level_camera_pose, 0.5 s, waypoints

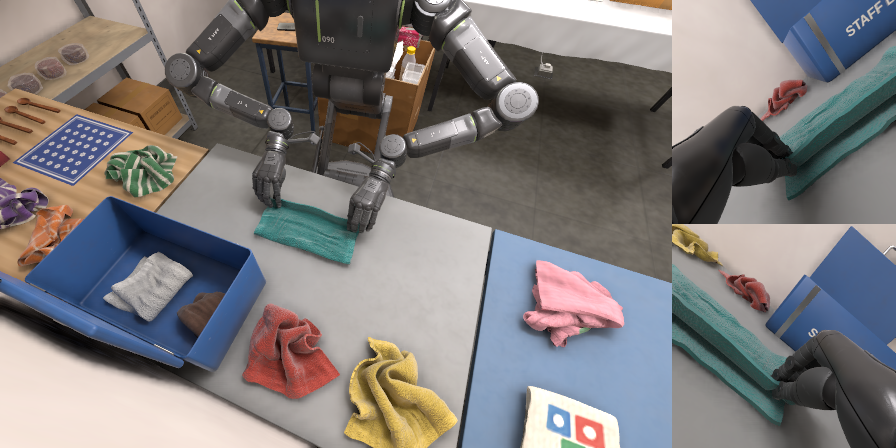R -174 708 533, -8 87 -49, -15 -50 -86, 0, tips 14 42 126, 26 49 125, 3 51 128, -13 47 122, -28 49 109. L 42 706 455, -25 86 -43, 43 50 75, 0, tips 14 -40 126, 20 -53 126, 4 -50 126, -13 -47 122, -28 -49 109. Base. Camera 1514, 0 84 54, 100 0 0
R457677383492587451485450414000t500500500i500500500m500500500r500500500l500500500 L510677364475586457543550575000t500500500i500500500m500500500r500500500l500500500 B500500500

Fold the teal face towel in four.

Rt502501497i495505499m501505498r500512500l499513501 L511677364475587457543550575000t501498497i501497499m500494499r500488500l499489501 B499500500
